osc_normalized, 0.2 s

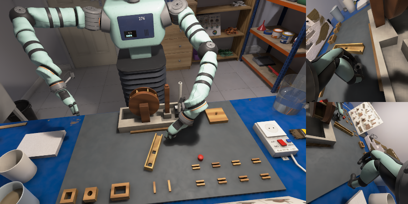R 500 -300 150, 0 0 -100, 82 57 0, 21, tips 13 16 91, 14 62 91, 5 37 62. L 583 126 24, -20 1 -98, -50 86 11, 10, tips 14 -23 90, 15 -55 92, 5 -37 57. Base. Camera 1053 46 650, -75 0 -66, 7 100 -7

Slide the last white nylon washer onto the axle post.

[0.000, 0.000, 0.000, 0.000, 0.000, 0.000, 0.48, 0.000, 0.000, 0.000, 0.000, 0.000, 0.000, 0.000, 0.000, 0.000, 0.028, -0.054, 0.089, 0.019, -0.071, -0.014, 0.85, 0.000, 0.000, 0.000, 0.000, 0.000, 0.000, 0.000, 0.000, 0.000, 0.000, 0.000, 0.000]
